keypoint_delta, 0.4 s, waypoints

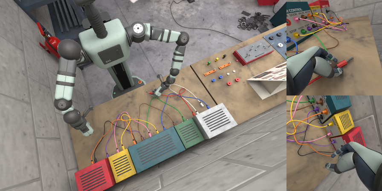R -373 774 102, -34 90 28, 44 42 -79, 12, tips 12 22 105, 13 57 105, 5 36 62, -8 34 55. L -4 1073 418, -57 80 17, 35 4 94, 12, tips 12 -22 104, 13 -57 105, 6 -36 62, -8 -34 55. Base. Camera 1092, -7 93 35, 100 8 0

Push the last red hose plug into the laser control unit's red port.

R500500499504502498500498505t499500500i500499500m500500500r500500500 L497509502497501492502501505t500495500i500505500m500500500r500500500 B500500501
